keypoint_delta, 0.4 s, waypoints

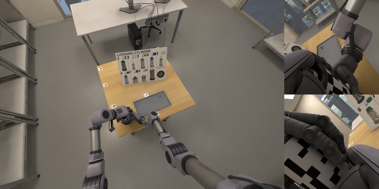R -152 833 183, -96 6 -29, -29 -1 96, 46, tips 17 15 123, 23 77 124, 5 75 125, -14 78 121, -37 88 108. L -122 788 178, -1 100 -1, -85 -1 -53, 86, tips 16 9 123, 25 -91 125, 5 -94 125, -15 -90 121, -37 -90 109. Base. Head -11 66. Camera 1802, 0 91 41, 100 0 0

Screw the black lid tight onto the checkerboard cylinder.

R502504500497499512505501483t499538490i499482497m500490497r500495500l502493502 L494520493505498525490500462t492487502i499508500m500507501r500504501l499493497 B500500500
